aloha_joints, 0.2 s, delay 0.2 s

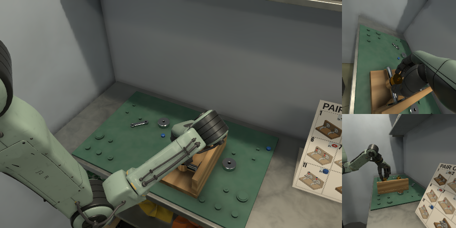R joints 27 7 110 40 -110 -70, 492 -67 118, 1 0 -100, 50 87 1, 35, tips 19 28 149, 30 82 150, 8 82 150, -13 48 79. Torso joints 755. Base. Camera 7 -443 841, 56 49 -66, 64 -77 -3
[0.467, 0.128, 1.928, 0.702, -1.915, -1.228, 0.30, 0.019, 0.028, 0.149, 0.030, 0.082, 0.150, 0.008, 0.082, 0.150, -0.013, 0.048, 0.079, 0.755, 0.000, 0.000, 0.000]

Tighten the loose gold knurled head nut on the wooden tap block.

[0.432, -0.012, 2.098, 0.520, -1.666, -0.807, 0.16, 0.020, 0.044, 0.145, 0.029, 0.076, 0.149, 0.008, 0.076, 0.148, -0.013, 0.048, 0.073, 0.755, 0.000, 0.000, 0.000]
